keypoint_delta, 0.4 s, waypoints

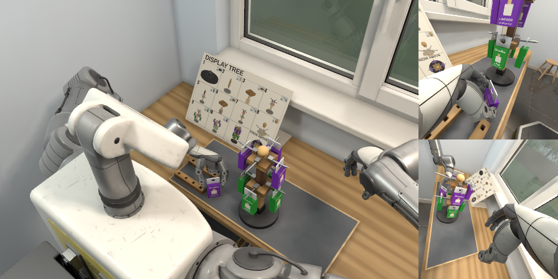R 345 839 634, 1 100 0, -18 0 98, 60, tips 12 12 134, 26 89 136, 7 89 136, -11 43 71. L -37 1123 864, 11 77 -63, -99 0 -17, 41, tips 14 -21 134, 25 -78 135, 7 -78 135, -11 -44 69. Base. Camera 1192, -3 72 69, 100 5 0

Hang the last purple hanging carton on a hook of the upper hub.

R500500500501500496499500505t500500500i500500500m500500500r500500500 L500430500515500503486500498t501487498i500507499m499508498r500500495 B500500500
